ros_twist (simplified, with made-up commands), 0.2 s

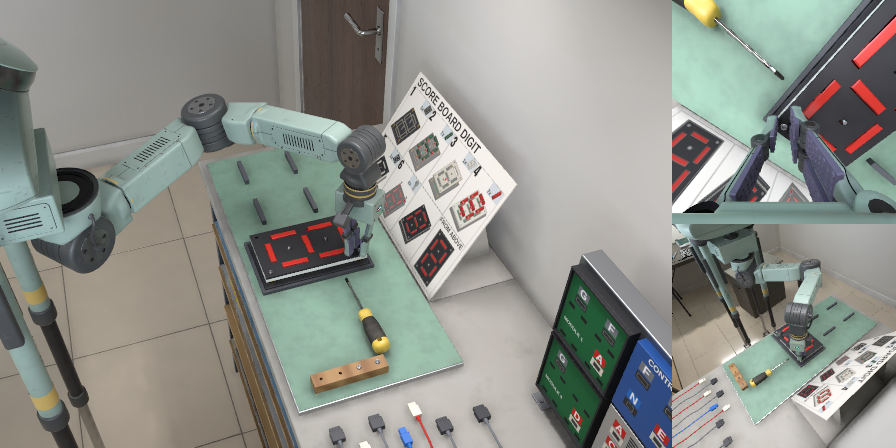R 754 -77 67, 0 0 -100, -63 77 0, 15. Base. Camera 333 -1082 1115, 26 69 -67, 94 -34 0

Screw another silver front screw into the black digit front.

twist: {linear: {x: 0.008, y: -0.004, z: -0.002}, angular: {x: 0.00, y: 0.00, z: 1.84}}
gripper: {position: 0.015}
cmd_vel: {linear: {x: 0.000, y: 0.000}, angular: {z: 0.00}}
